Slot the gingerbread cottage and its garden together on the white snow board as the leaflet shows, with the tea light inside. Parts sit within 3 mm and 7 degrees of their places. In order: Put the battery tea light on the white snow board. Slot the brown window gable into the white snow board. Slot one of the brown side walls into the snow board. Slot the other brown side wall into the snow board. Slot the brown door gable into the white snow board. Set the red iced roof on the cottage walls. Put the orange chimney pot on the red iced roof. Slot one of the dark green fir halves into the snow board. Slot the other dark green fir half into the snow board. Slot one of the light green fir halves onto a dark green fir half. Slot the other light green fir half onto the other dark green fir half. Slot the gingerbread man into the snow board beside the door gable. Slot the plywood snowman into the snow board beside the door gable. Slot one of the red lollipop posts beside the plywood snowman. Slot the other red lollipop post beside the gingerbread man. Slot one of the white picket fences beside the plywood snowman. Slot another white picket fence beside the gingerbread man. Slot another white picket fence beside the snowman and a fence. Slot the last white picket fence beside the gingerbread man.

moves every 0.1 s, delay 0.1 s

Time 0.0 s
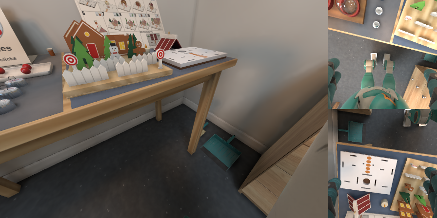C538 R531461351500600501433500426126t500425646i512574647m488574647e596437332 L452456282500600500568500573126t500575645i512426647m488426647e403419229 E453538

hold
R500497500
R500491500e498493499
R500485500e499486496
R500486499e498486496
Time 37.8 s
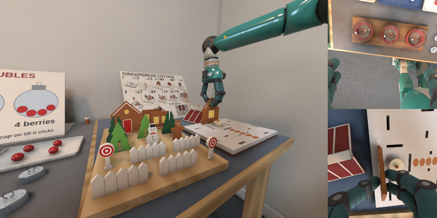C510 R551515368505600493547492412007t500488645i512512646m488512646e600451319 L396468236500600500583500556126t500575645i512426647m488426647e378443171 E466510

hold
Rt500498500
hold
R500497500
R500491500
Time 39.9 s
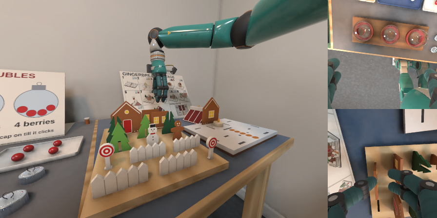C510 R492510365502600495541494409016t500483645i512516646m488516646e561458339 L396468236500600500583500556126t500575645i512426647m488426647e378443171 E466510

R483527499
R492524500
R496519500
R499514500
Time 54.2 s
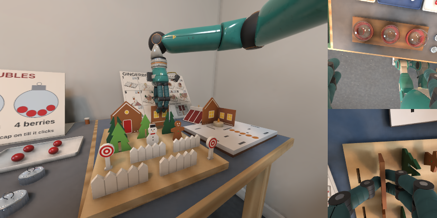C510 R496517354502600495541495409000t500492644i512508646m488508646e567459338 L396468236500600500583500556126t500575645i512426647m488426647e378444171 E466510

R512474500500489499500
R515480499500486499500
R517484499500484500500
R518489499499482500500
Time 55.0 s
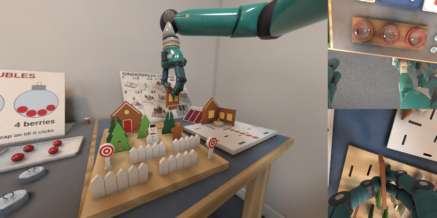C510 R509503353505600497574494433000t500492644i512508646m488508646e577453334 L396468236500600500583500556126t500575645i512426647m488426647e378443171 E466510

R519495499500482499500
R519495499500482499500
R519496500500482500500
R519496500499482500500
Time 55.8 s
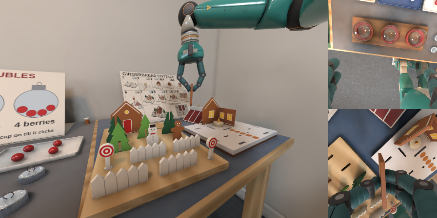C510 R526499353507600500598493483000t500492644i512508646m488508646e590451326 L396468236500600500583500556126t500575645i512426647m488426647e378443171 E466510

R520495499500482500500
R519496499500482499500
R519497500500482499500
R519500500500482500500t500525485i500478489m500479489
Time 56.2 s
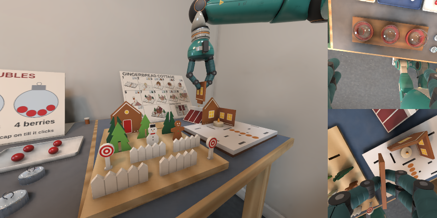C510 R534497353507600502599492510000t500492644i512508646m488508646e597449321 L396468236500600500583500556126t500575645i512426647m488426647e378443171 E466510

R519505499500482500500
R517512499500484500500
R514520500500487500500
R510527500500490500500
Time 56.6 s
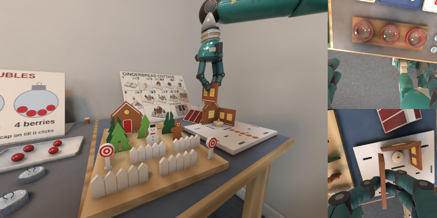C510 R542499352507600504593492536000t500492644i512508646m488508646e603447315 L396468236500600500583500556126t500575645i512426647m488426647e378443171 E466510

R507533500500493500500
R504532500500496500500
R502526500
R501519500
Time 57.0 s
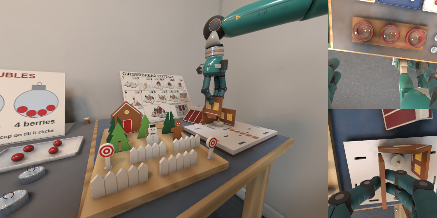C510 R546512352507600505588492546000t500492644i512508646m488508646e605447312 L396468236500600500583500556126t500575645i512426647m488426647e378443171 E466510

R500513500
R500508500
hold
hold
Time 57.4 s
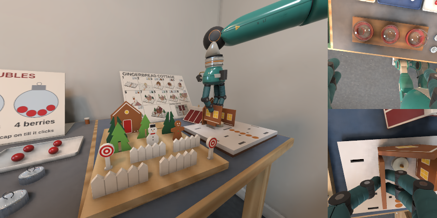C510 R546518352507600505588492546000t500492644i512508646m488508646e605448312 L396468236500600500583500556126t500575645i512426647m488426647e378443171 E466510

hold
R499500501
R498501502500499500500
R498502502
R499502502500500499500
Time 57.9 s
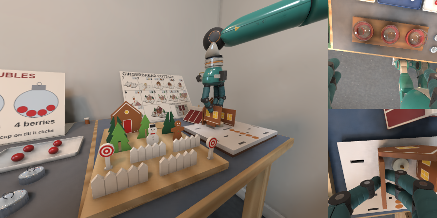C510 R546519353507600505588492547000t500492644i512508646m488508646e605448313 L396468236500600500583500556126t500575645i512426647m488426647e378443171 E466510

R500504501
R500506500
R500507500
R500506500
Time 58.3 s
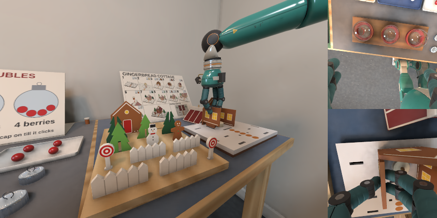C510 R545520353508600505588491547000t500492644i512508646m488508646e604449314 L396468236500600500583500556126t500575645i512426647m488426647e378443171 E466510

hold
hold
hold
R500502500
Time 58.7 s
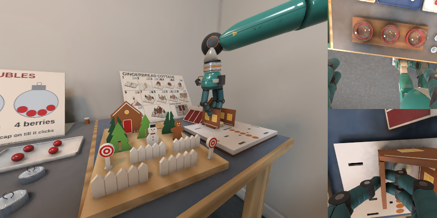C510 R545522353508600505588491547000t500492644i512508646m488508646e604449314 L396468236500600500583500556126t500575645i512426647m488426647e378443171 E466510

R500505500
R500506500
R500504500
R500502500
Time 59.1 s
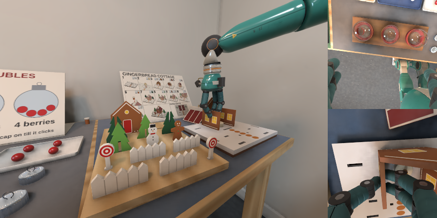C510 R545524353508600505588491547000t500492644i512508646m488508646e604449314 L396468236500600500583500556126t500575645i512426647m488426647e378443171 E466510

R500502500
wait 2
Rt500513494i500488495m500489495
Rt500499500i500499500m500499500
Rt500499500i500501500m500501500
Rt500498500i500503500m500503500
Rt500497500i500504500m500504500
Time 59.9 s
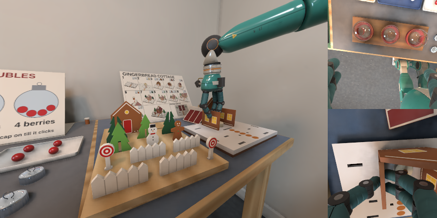C510 R545524353507600505588491547003t500489645i512509646m488509646e604449315 L396468236500600500583500556126t500575645i512426647m488426647e378443171 E466510

Rt500495500i500506500m500505500
Rt500495500m500505500
hold
Rt500498500
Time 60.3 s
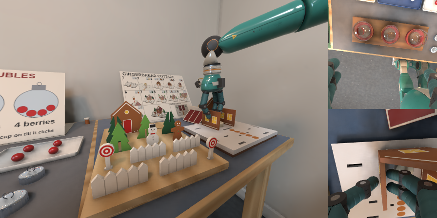C510 R545524353508600505588491547012t500485645i512515646m488514646e604449315 L396468236500600500583500556126t500575645i512426647m488426647e378443171 E466510

hold
R500497500
R499491500
R496484500500502500500
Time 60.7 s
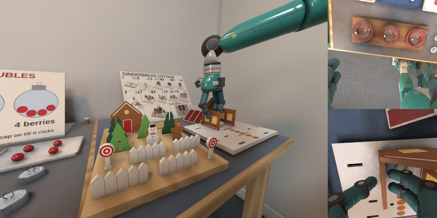C510 R545523353508600505588491547016t500483645i512516646m488516646e604449314 L396468236500600500583500556126t500575645i512426647m488426647e378443171 E466510

R492478499500505500500
R486477498500509500500
R480480497500513500500
R474485496500515501500
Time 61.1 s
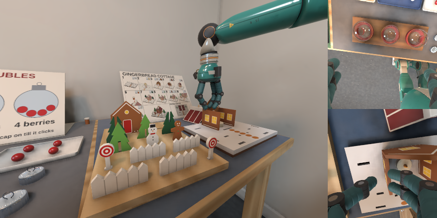C510 R541514353508600504592491538016t500483645i512516646m488516646e603449316 L396468236500600500583500556126t500575645i512426647m488426647e378443171 E466510

R471489496500517501500e481504518
R470492496500518500500e478503519
R470494495500518500500
R470497495500518500500
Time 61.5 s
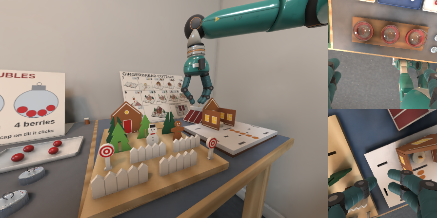C510 R528510351508600502599492513016t500483645i512516646m488516646e595451323 L396468236500600500583500556126t500575645i512426647m488426647e378443171 E466510

R470496496500519501500
R470496496500519501500
R470496495500518500500
R470496495500518500500
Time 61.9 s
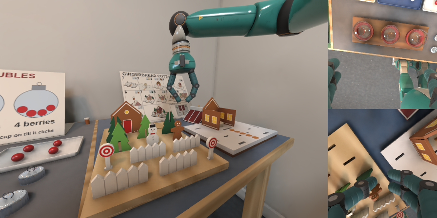C510 R515508349507600500599493485016t500483645i512516646m488516646e585453330 L396468236500600500583500556126t500575645i512426647m488426647e378443171 E466510

R470496496500518501500
R471496496500518501500
R471496496500518500500e473499509
R470496495500519500500e472498508
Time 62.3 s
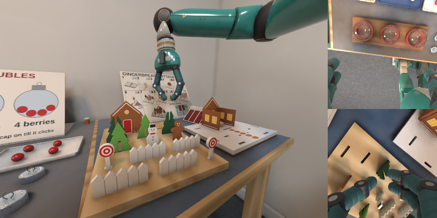C510 R502506347506600498591494459016t500483645i512516646m488516646e573454336 L396468236500600500583500556126t500575645i512426647m488426647e378443171 E466510

R470496495500519501500e474497506
R470496495500518501500e475498505
R470495496500518500500e474501505
R470496496501518500500e473500504
